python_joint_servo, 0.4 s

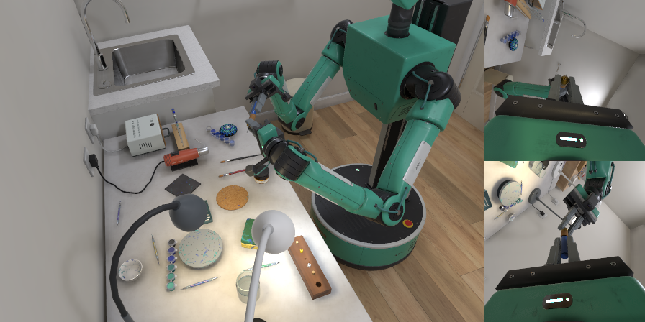R joints 42 -7 -22 112 35 -70 34, 626 87 1088, 59 80 -12, -56 51 65, 13. L joints 49 26 -14 90 -70 73 56, 665 147 1081, 14 -99 -3, 19 0 98, 16. Torso joints 517. Base. Camera 937 932 1697, -21 -71 -67, -93 35 -8
right.servo_j([0.736, -0.118, -0.385, 1.960, 0.619, -1.214, 0.595])
right.gripper.move(0.013)
left.servo_j([0.856, 0.460, -0.241, 1.579, -1.222, 1.274, 0.972])
left.gripper.move(0.016)
torso.move(0.517)
base.move(0.000, 0.000, 0.000)

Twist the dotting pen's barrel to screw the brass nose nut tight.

right.servo_j([0.739, -0.113, -0.390, 1.963, 0.618, -1.211, 0.584])
right.gripper.move(0.028)
left.servo_j([0.857, 0.462, -0.243, 1.576, -1.222, 1.282, 0.968])
left.gripper.move(0.000)
